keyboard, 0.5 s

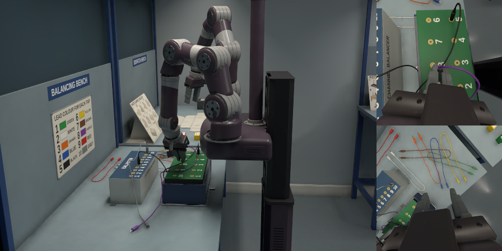R 8 365 2001, -19 97 16, 67 1 74, 50. L -40 545 1633, 20 83 52, 93 1 -37, 10. Base. Camera 696, 0 24 97, 100 2 0

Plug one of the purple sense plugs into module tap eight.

L> a13 r10 w10 x10
